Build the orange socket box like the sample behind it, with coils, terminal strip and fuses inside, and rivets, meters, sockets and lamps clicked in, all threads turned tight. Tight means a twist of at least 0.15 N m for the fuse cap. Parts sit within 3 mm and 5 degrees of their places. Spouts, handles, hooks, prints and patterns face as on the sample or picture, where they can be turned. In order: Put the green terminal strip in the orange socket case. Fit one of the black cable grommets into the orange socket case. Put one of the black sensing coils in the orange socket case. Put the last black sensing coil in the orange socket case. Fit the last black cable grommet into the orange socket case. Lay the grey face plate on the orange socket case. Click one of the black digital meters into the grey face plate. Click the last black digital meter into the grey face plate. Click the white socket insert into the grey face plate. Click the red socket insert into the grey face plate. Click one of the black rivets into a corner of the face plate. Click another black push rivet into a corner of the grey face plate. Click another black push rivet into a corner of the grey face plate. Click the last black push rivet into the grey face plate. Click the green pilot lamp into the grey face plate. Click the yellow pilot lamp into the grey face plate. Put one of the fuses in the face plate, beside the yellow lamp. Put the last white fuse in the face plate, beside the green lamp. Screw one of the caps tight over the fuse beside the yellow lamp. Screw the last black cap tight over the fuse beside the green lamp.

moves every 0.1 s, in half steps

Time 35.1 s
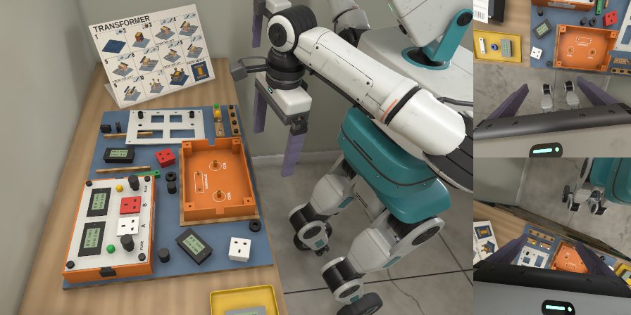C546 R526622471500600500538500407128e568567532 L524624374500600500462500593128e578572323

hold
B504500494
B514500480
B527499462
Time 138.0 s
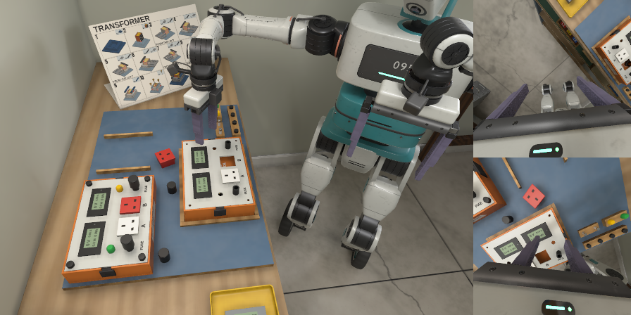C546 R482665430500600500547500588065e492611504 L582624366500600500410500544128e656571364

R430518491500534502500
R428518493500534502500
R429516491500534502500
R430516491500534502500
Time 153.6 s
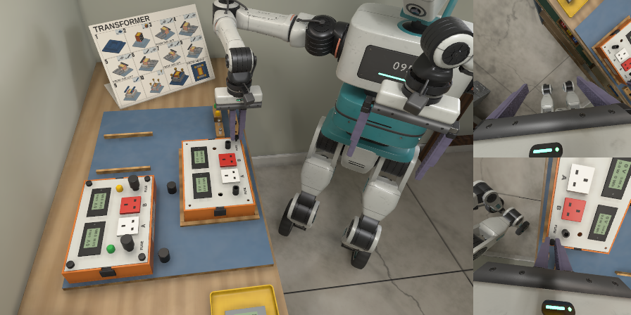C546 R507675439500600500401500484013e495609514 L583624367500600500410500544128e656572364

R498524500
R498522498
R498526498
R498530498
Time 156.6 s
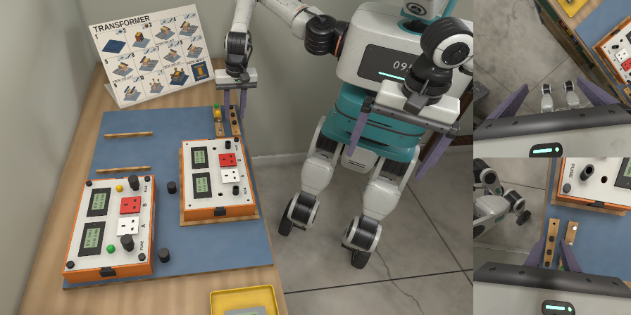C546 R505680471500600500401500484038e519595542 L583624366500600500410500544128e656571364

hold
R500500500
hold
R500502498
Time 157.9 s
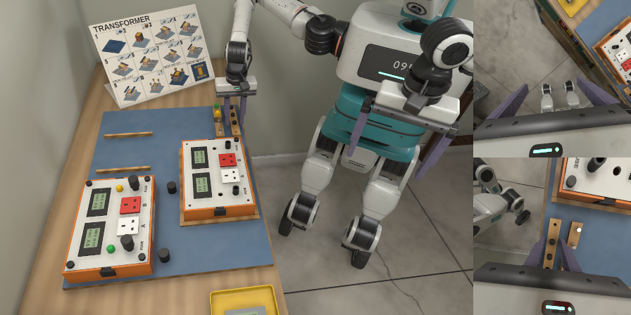C546 R505686471500600500401500484038e517596542 L582624366500600500410500544128e656571364

hold
hold
hold
hold
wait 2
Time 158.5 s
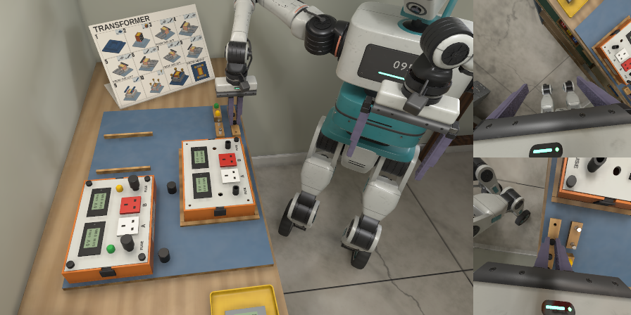C546 R505686471500600500401500484013e517596542 L582624366500600500410500544128e656571364

R500470498
R498442494
R494428477
R487430453500500500500
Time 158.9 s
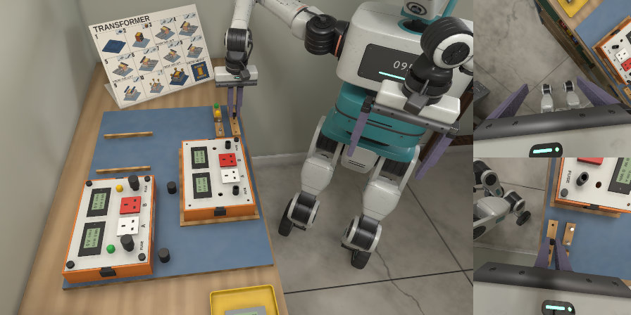C546 R504673468500600500401500484013e518596542 L583624367500600500410500544128e656571364

R477450426
R471470408
R469480399
R470482397
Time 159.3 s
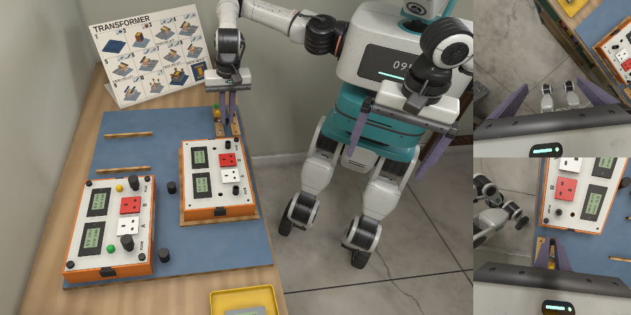C546 R498666447500600501401500484013e502603525 L582624366500600500410500544128e656571364

R469484399
R469488399
R470492397
R470496397e476524394
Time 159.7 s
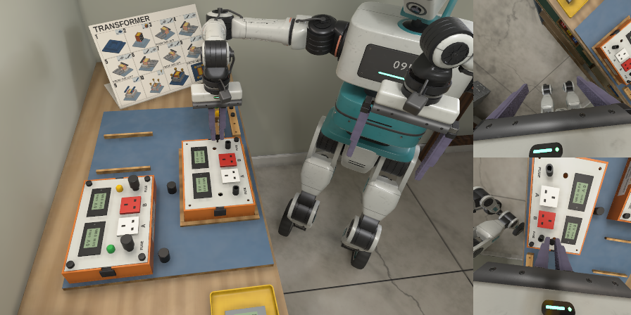C546 R492664424501600501401501484013e491612500 L582624366500600500410500544128e656571364

R469498399
R467496399
R467498399
R468498397
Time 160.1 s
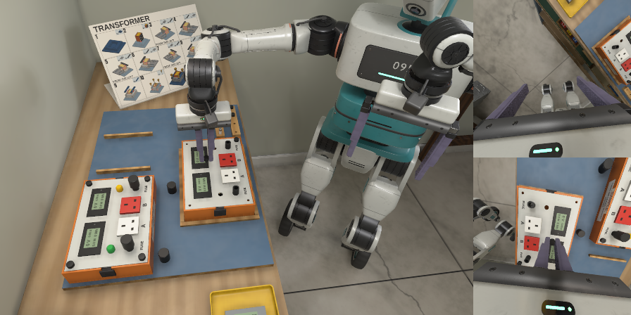C546 R485663402501600501401501485013e490615476 L582624366500600500410500544128e656571364

R468500397
R467500399
R469514407
R472528420
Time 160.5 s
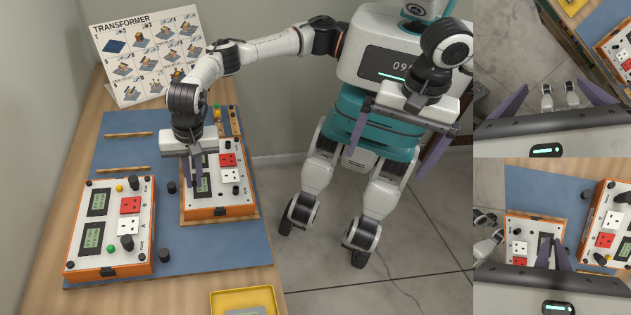C546 R479665380501600501401501484013e495614453 L583624366500600500410500544128e656571364

R478538446
R486542473
R493528491
hold
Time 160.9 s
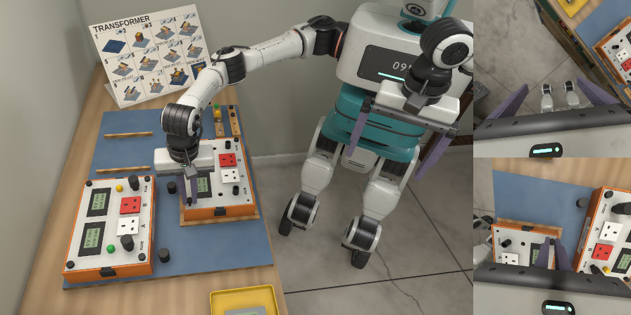C546 R477672375500600500401500484013e499616445 L582624366500600500410500544128e656572364

hold
hold
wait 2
R498500500
hold
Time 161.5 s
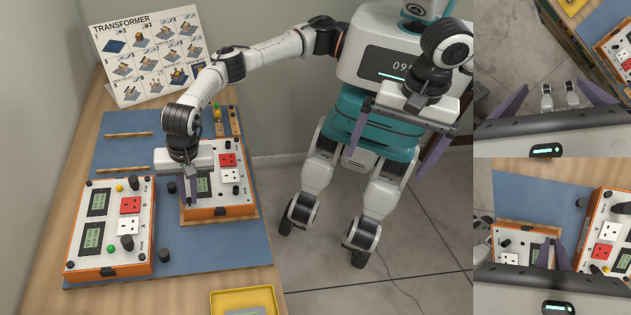C546 R477672375500600500401500484013e499616446 L582624366500600500410500544128e656572364

hold
R500500500
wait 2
R500504502
R500508504
R500514502
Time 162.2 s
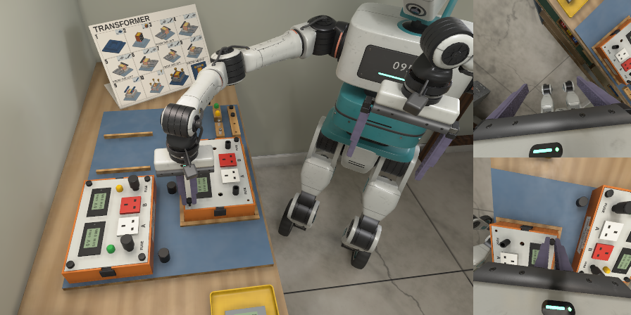C546 R477673375500600500401500484013e499616446 L582624366500600500410500544128e656572364

R498516500
R500516500
R500518502
R498524502
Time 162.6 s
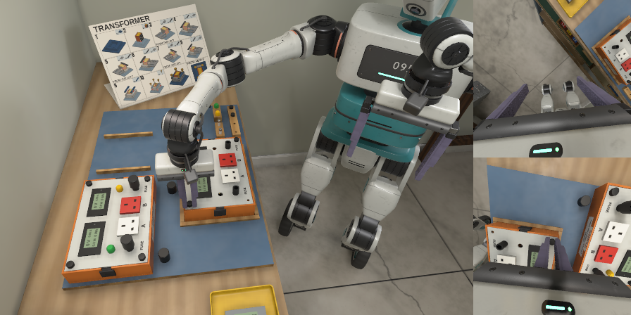C546 R477677375500600500401500484013e499618447 L582624366500600500410500544128e656572364

R498526500
R498534500
R498538500
R498522500
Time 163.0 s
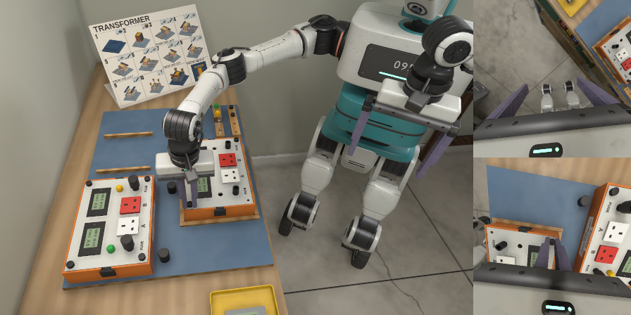C546 R477677375500600499401500484013e499618447 L583624367500600500410500544128e656571364

R498506500
R498502500
hold
hold
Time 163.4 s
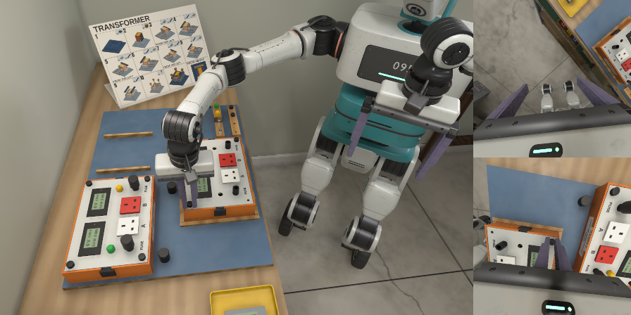C546 R477677375500600500401500484013e499618447 L583624367500600500410500544128e656572364

hold
R498502500500500500513
hold
hold
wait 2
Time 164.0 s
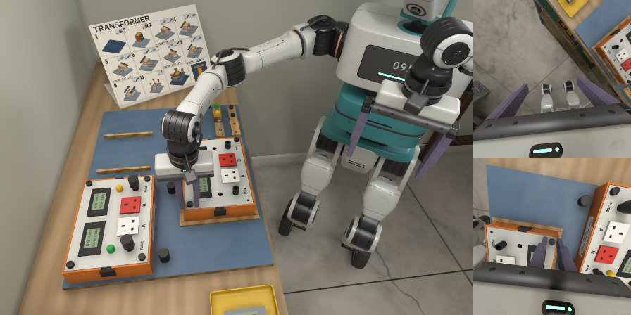C546 R476677375500600500401500484026e499618447 L582624366500600500410500544128e656572364

hold
hold
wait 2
R500478500
R502458506500500500510
